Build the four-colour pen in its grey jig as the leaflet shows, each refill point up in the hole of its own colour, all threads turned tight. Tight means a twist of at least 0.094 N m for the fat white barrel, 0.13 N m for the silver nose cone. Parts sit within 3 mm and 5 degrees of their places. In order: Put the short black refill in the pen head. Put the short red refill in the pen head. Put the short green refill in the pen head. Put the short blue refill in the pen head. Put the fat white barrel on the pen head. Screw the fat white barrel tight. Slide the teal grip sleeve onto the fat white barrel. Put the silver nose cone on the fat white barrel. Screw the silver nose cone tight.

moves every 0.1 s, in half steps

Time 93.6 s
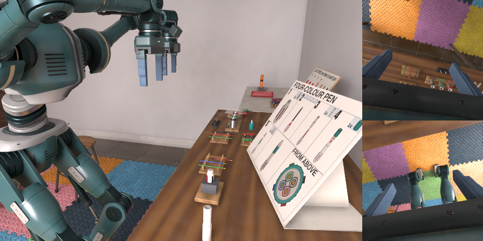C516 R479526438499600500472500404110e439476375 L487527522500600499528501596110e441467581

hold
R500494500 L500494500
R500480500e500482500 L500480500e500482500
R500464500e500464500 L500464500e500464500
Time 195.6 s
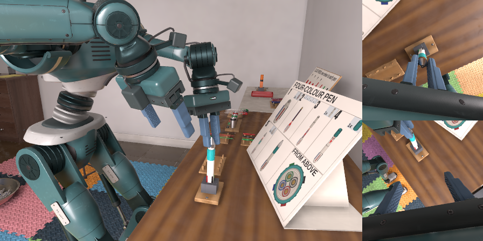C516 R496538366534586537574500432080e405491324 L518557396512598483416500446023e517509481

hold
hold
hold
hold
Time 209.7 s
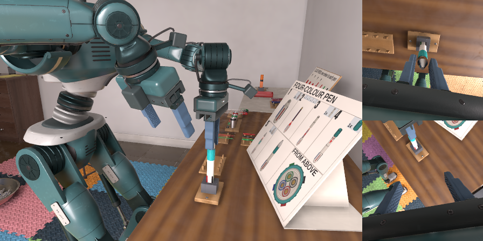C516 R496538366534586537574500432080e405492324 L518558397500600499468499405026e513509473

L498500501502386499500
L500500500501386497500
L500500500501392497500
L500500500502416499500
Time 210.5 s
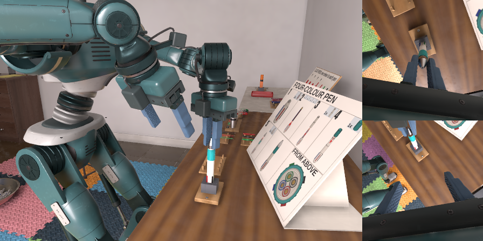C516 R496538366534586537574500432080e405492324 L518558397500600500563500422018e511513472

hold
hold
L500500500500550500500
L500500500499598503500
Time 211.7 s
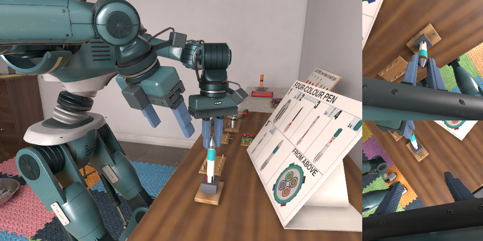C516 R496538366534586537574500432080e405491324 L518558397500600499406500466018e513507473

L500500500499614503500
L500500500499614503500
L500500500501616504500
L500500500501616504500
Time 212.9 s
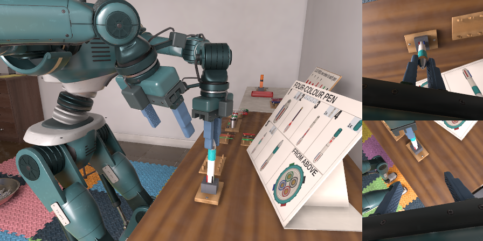C516 R496538366534586537574500432080e405492324 L518559397500600500573500568018e514503472

L501500502501584502500
L500500500500552500510
L500500500500526500507
hold
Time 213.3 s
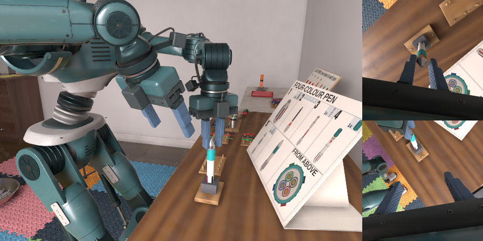C516 R496538366534586537574500432080e405492324 L518559397500600500592500539025e514502472

hold
L500500500500490500500
L500500500500450500500
L500500500501408497500
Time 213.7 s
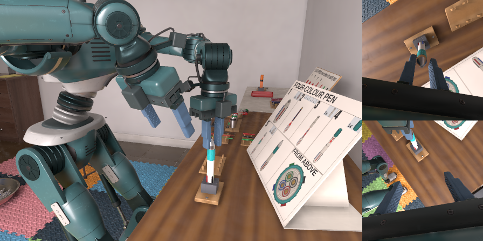C516 R496538366534586537574500432080e405492324 L518558397499600500579500562025e514502472

L500500500501390497500
L497500499501386497500
L500500500501386497500
L500500500499386498500e499512503
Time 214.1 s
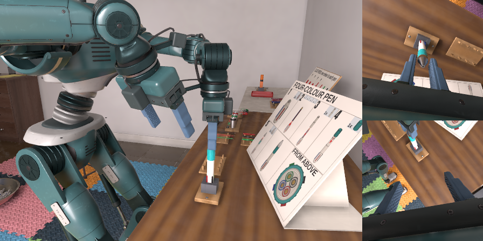C516 R496538366534586537574500432080e405492324 L518558397500600500504500600025e514502472

L500500500499386498500
L500500500501384497500
L499500498501384497500
L500500500501386497500
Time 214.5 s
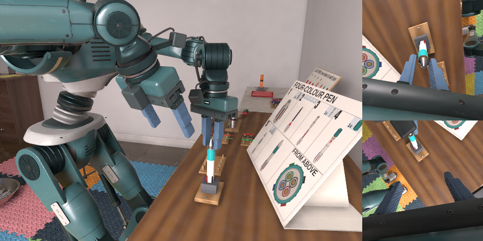C516 R496538366534586537574500432080e405492324 L518558397499600500425500566025e513504472

L500500500501386497500
L500500500499386498500
L500500500499386498500
L500502500501386497500e496516498
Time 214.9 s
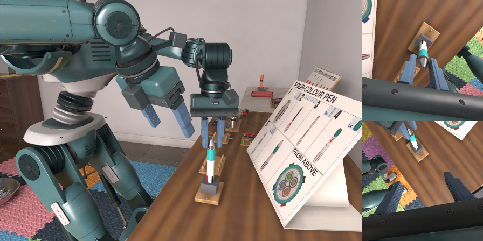C516 R496538366534586537574500432080e405492324 L518558397499600499401499485025e513506473

L498502501501386497500
L498500501501386497500
L500500500501386497500
L499500498501384497500
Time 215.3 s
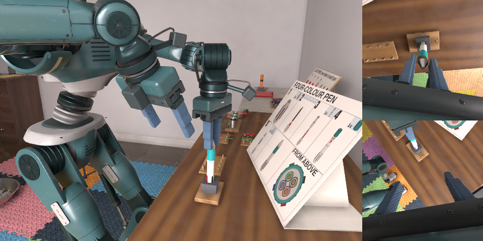C516 R496538366534586537574500432080e405491324 L518558397500600499449499414025e513509473

L500500500502386499500
L500500500501386497500
L500500500501386497500
L497502499501392497500e493518497
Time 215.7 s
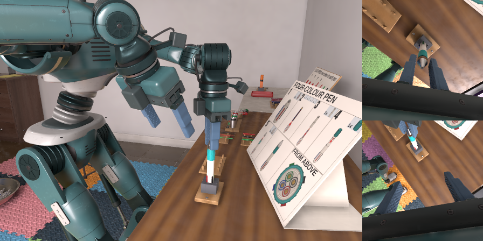C516 R496538366534586537574500432080e405492324 L518558397500600500532500405025e512511472

L500502500501418497500
L500500500500446500489
L500498500500474500500
L500500500
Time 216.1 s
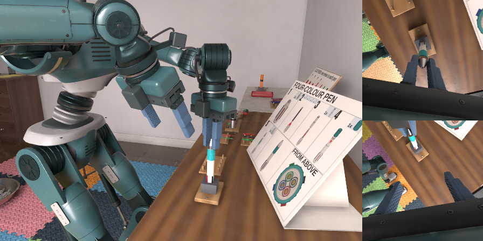C516 R496538366534586537574500432080e405492324 L518558397500600500563500422019e511513472

hold
hold
hold
L500500500501548502492
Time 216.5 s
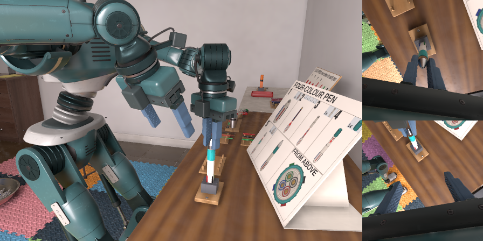C516 R496538366534586537574500432080e405492324 L518558397500600500558500419019e511513472

L500500500499594503500
L501500502499610503500
L501500502499612503504
L500500500499612503500
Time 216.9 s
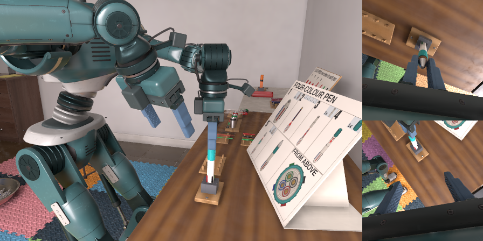C516 R496538366534586537574500432080e405492324 L518559397500600499479499402018e512510472

L500500500501610502500
L500500500501612502500
L500500500501612502500
L501500502501610502500
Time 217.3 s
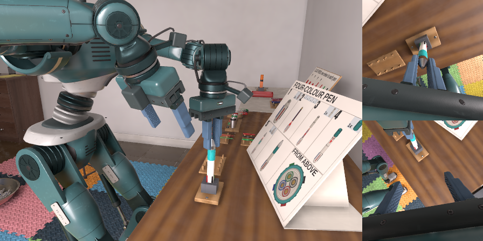C516 R496538366534586537574500432080e405492324 L518559397500600500412500452018e513507472

L501500502501610502500
L501500502501610502500
L501498502501612502500e501498497
L502498499501612502500
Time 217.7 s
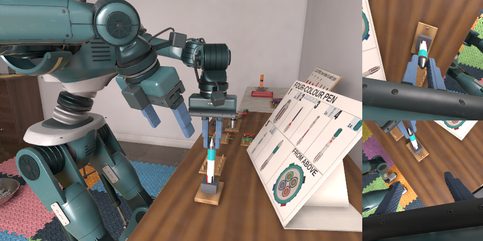C516 R496538366534586537574500432080e405492324 L518559397500600500406500534018e513506473

L502500499501610502500
L500500500501600502500
L500498500499586503500
L500498500499572503500
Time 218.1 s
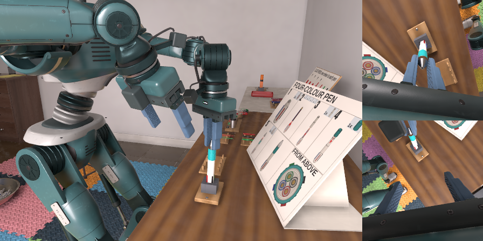C516 R496538366534586537574500432080e405492324 L518559397500600499446501584018e514504473

L500500500501560502500
L498500501501556502500
L498500501501554502500
L500500500500554500500
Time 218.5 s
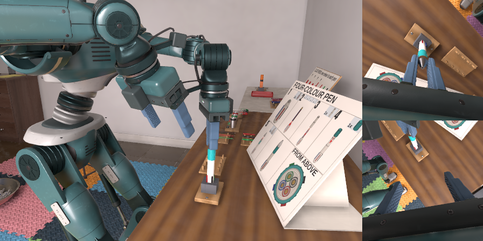C516 R496538366534586537574500432080e405492324 L518559397500600499487501599018e514503473

L500500500500552500500
L500500500500500500500
hold
hold
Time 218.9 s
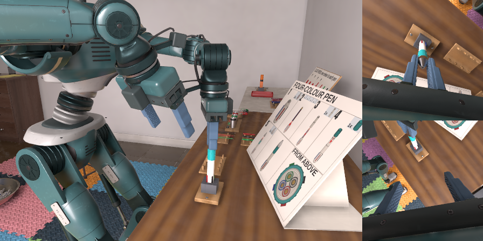C516 R496538366534586537574500432080e405492324 L518559397500600499497501600018e514503473

hold
hold
L500500500500500500517
hold
hold
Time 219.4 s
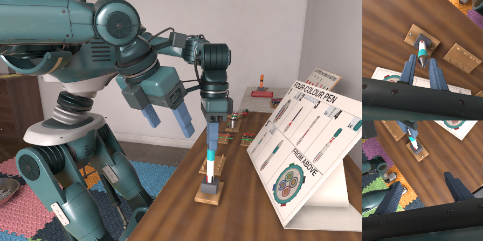C516 R496538366534586537574500432080e405492324 L518559397500600499497501600030e514503473

hold
hold
L500496500
L500490500500500500535
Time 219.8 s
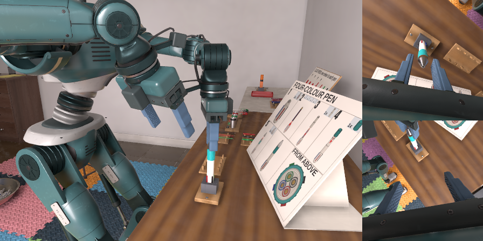C516 R496538366534586537574500432080e405492324 L518558397500600499497501600035e514503473

L500476500
L498460501
L492448510
L484442526
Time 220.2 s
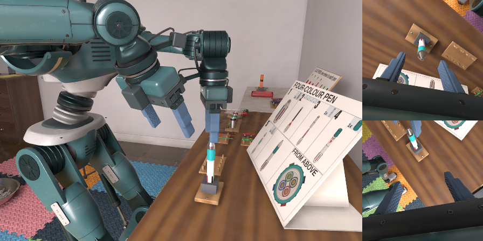C516 R496538366534586537574500432080e405492324 L517550398500600499497501600068e515499474

L470446545
L456454564
L450470573
L452482572
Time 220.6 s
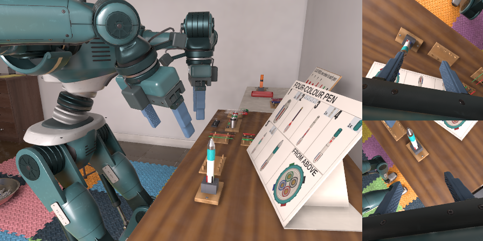C516 R496538366534586537574500432080e405492324 L509540411501600499497501600070e520495486

L464490556
L476496536
L487500516
hold
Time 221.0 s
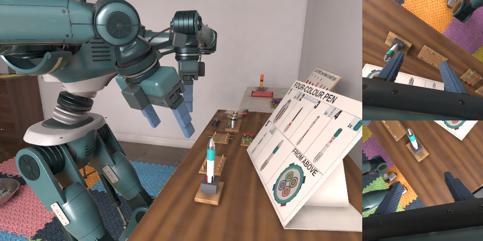C516 R496538366534586537574500432080e405492324 L503539420501600499497501600070e522495493

L498502501
hold
hold
hold
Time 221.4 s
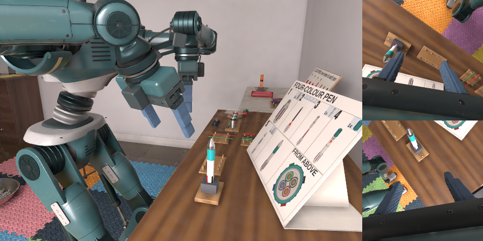C516 R496538366534586537574500432080e405492324 L503539420500600499497501600070e522495493

hold
hold
hold
hold
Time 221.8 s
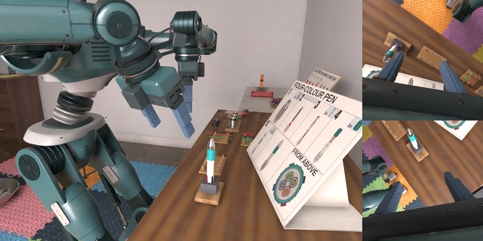C516 R496538366534586537574500432080e405492324 L503539420500600499497501600070e522495493

hold
hold
hold
hold
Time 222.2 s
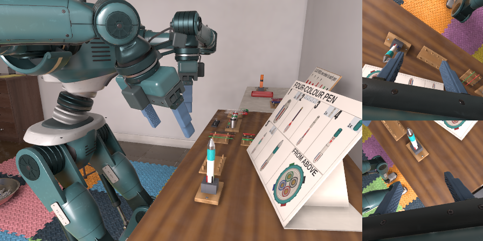C516 R496538366534586537574500432080e405492324 L503539420500600499497501600070e522495493

done
